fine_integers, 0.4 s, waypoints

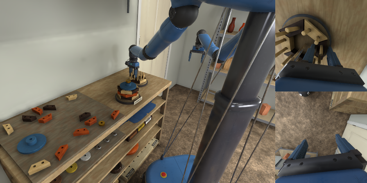R 636 -260 175, 0 0 -100, 46 89 0, 94. L 657 292 46, -2 -1 -100, 84 54 -3, 42. Base. Camera -589 555 613, 84 -21 -49, -21 -98 5
63642,-26045,17538,7463,30496,-3,9400,65731,29188,4645,-14992,-27452,365,4191,0,0,0

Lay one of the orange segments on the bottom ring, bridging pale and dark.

63647,-26043,17530,7463,30494,-4,9400,64245,31143,10354,-14970,-27563,33,4191,-10,-8,-4
